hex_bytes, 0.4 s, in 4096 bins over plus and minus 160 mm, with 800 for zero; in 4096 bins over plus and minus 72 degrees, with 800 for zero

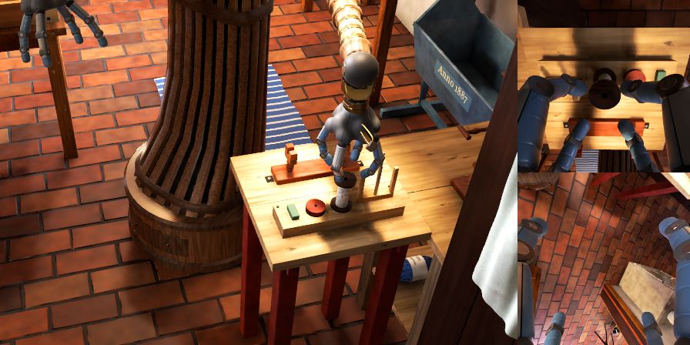R -472 984 1561, 26 92 -30, -13 -28 -95, 195, tips 0 -110 179, 109 0 179, 0 109 179, -109 0 179. L 266 1140 1309, 2 100 -2, -48 -1 -88, 71, tips 0 46 178, 46 0 179, 0 -45 179, -45 0 178. Camera 1312, 3 67 74, 100 -4 0

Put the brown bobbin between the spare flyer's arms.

7F97F87F980080080000080080080080080080080080080080080080080080599881C7DF801A24800800800800800800800800800800800800
